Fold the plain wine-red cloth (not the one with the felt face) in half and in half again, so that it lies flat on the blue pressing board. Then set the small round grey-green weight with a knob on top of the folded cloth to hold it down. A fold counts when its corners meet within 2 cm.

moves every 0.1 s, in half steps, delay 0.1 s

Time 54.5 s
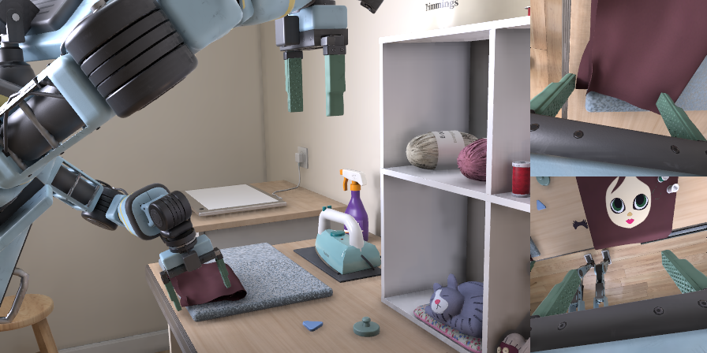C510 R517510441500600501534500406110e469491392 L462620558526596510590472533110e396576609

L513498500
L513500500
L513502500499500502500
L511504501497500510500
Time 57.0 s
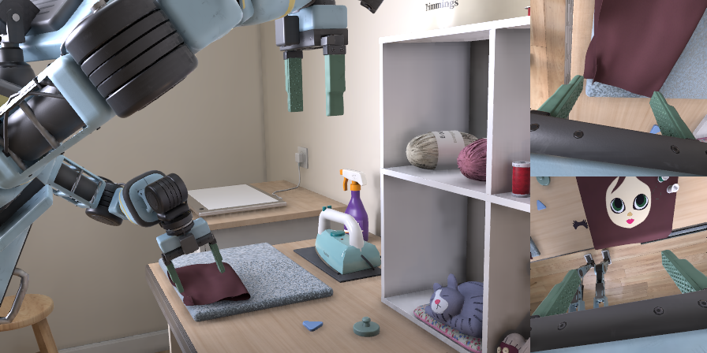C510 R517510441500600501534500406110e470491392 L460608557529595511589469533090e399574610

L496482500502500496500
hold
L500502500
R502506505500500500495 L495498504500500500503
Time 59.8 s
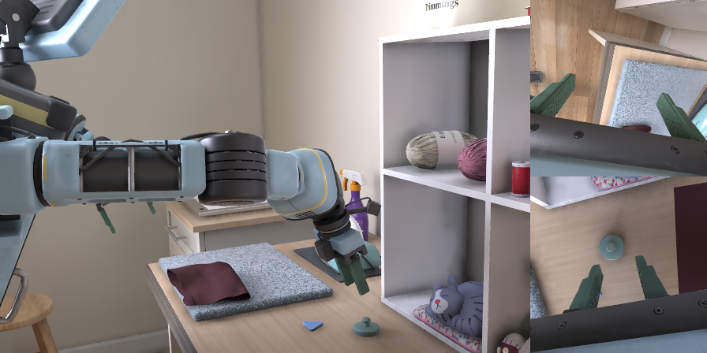C510 R544604520534593513535500406045e488529447 L407594637532594512588465532110e325501622

R514542537503500495500
R505512512
hold
hold
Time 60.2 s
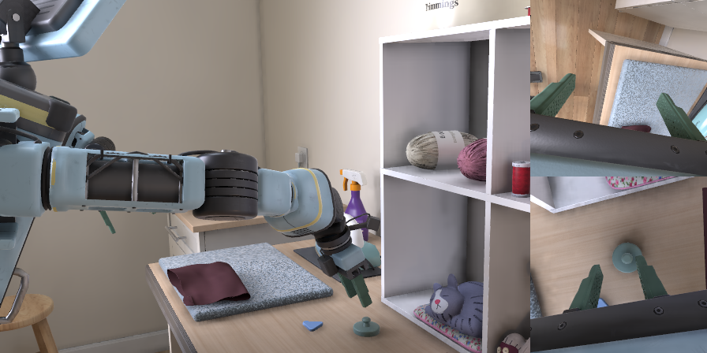C510 R546611527536592514535500406045e485537458 L407594637532594512588466532110e325501622

hold
hold
R515526494
R527550492500500500497
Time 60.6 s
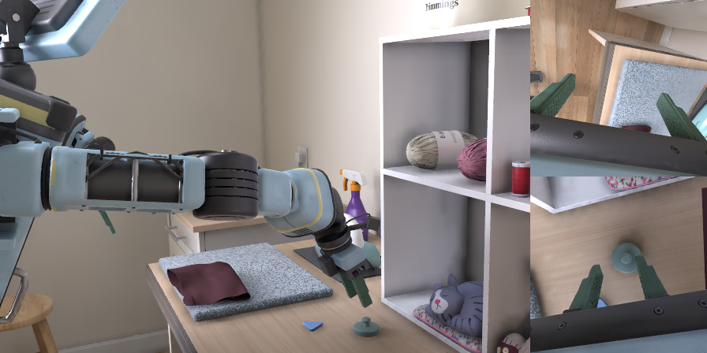C510 R547612526536592514535500406045e485537458 L407594637532594512588466532110e325501623

R519554494
R507538499
R500528500
R500520500
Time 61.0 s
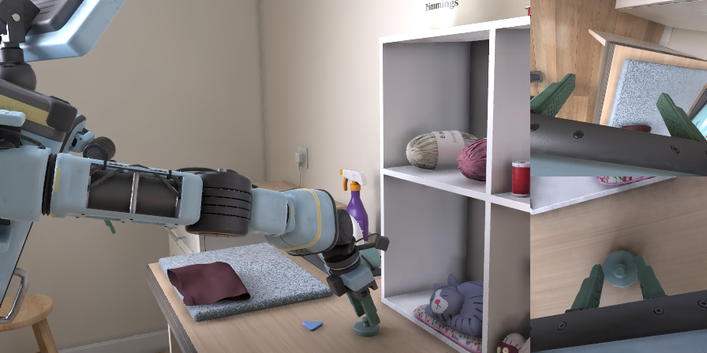C510 R550622525536592514535500406042e482545463 L407594637532594512588466532110e325501623

R500512500
R502504501500500500497
hold
hold
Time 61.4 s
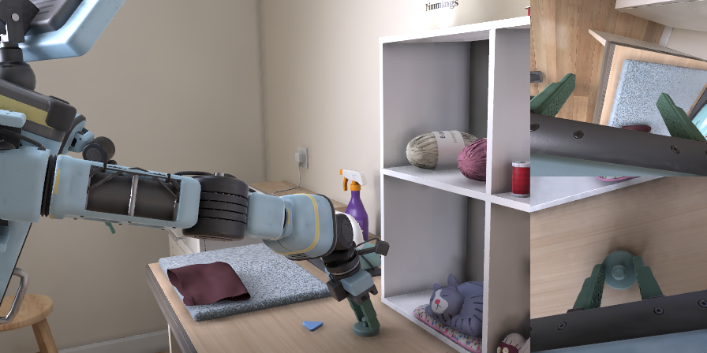C510 R550624525536592514535500406040e480547465 L407594637532594512588465532110e325501622

hold
hold
R500502500500500500461
hold
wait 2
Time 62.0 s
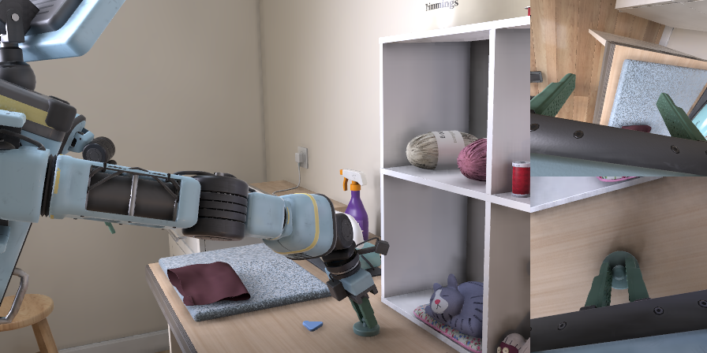C510 R550623525537592513535500406017e480547465 L407594637532594512588465532110e325501623

R497486501
R497454501
R490424506501496498500
R471418511500490500500
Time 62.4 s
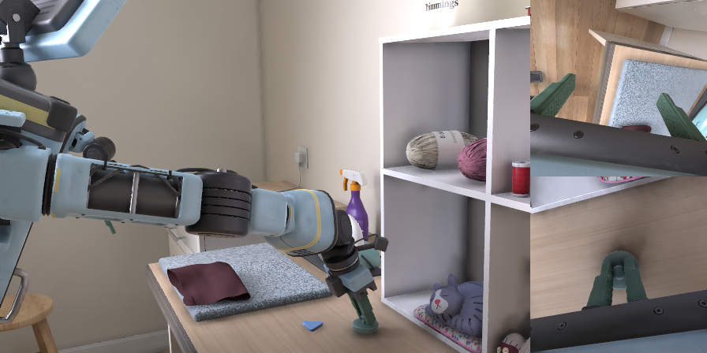C510 R550620525536592514535500406016e482544463 L407594637532594512588466532110e325501623

R449432518500482500500
R428450527500478500500
R411472533499474502500
R404488539500468500500e504474489
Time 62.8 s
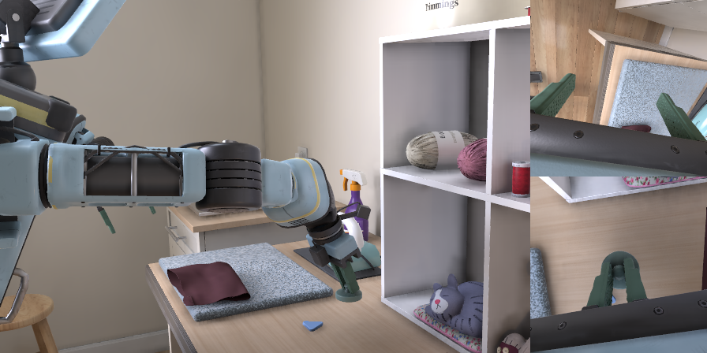C510 R540605529535592518546500411016e487532454 L407594637532594512588466532110e325501623

R401496539500466500500
R398498540502468501500
R396500541501468503500
R396498541499468502500
